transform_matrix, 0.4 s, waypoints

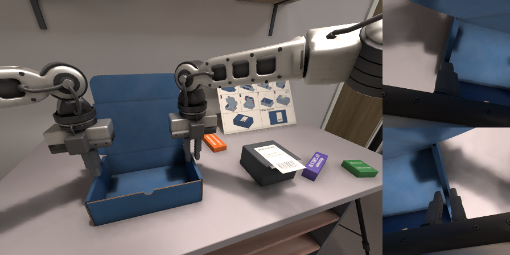R 477 -64 90, 0 0 -100, 13 -99 0, 15. L 449 174 90, 0 0 -100, 12 -99 0, 0. Base. Camera 131 -13 348, 89 -12 -44, -14 -99 0
right matrix: 0.992 0.126 0.003 0.477 0.126 -0.992 -0.002 -0.064 0.003 0.002 -1.000 0.090; gripper: 0.015
left matrix: 0.992 0.123 0.002 0.449 0.123 -0.992 -0.002 0.174 0.002 0.002 -1.000 0.090; gripper: 0.000
base: 0.000 0.000 0.000

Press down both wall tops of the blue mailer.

right matrix: 0.992 0.126 0.003 0.478 0.126 -0.992 -0.002 -0.063 0.003 0.002 -1.000 0.073; gripper: 0.000
left matrix: 0.992 0.122 0.001 0.450 0.122 -0.992 -0.002 0.174 0.000 0.002 -1.000 0.074
